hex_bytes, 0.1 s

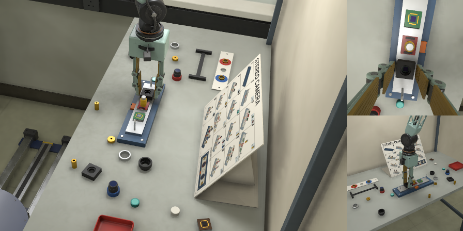R -18 985 1225, 1 100 4, -98 0 19, 53. Base. Camera 1851, 5 67 74, 100 -8 0

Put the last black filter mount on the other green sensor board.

7FF8007DA800800800AB5800800800
